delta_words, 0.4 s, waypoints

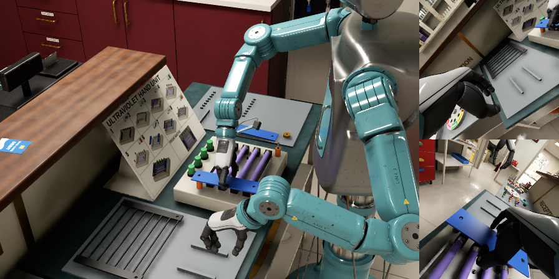R 44 964 1192, 17 98 -8, -41 0 -91, 28, tips 16 18 107, 17 77 108, 6 45 63. L 20 867 835, 0 100 0, 94 0 -34, 30, tips 15 -24 124, 23 -69 125, 7 -70 125. Base. Camera 1070, -1 56 83, 100 2 0

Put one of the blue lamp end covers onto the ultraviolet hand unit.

R down 7 close 15t501508498i500491497m500500500 L right 0 tipaway 0 close 1t500499500i500500500m500500500 B500500500
